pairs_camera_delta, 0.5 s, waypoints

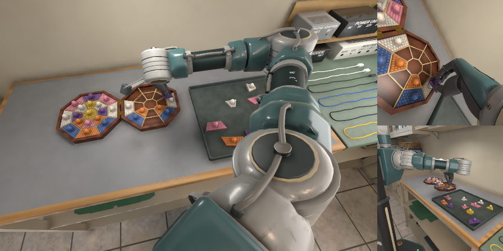R -88 -130 639, 26 43 86, -44 -74 50, 8, tips 15 35 124, 24 58 125, 6 57 125, -10 43 56, -22 42 51. Base. Head -46 57. Camera 1344, 0 -54 -84

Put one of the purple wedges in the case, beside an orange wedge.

position x=-15 y=+3 z=+0 rotation rx=+2.0 ry=+3.2 rz=+6.0 grip=-8 thumb thumb_x=+2 thumb_y=+15 thumb_z=-5 index index_x=-2 index_y=-10 index_z=-4 middle middle_x=+0 middle_y=-7 middle_z=-3 ring ring_x=+0 ring_y=+0 ring_z=+0 little little_x=+1 little_y=-1 little_z=+1 | base forward=+0 left=+0 turn_left=+0.0 | head pan=+0.1 tilt=+0.0
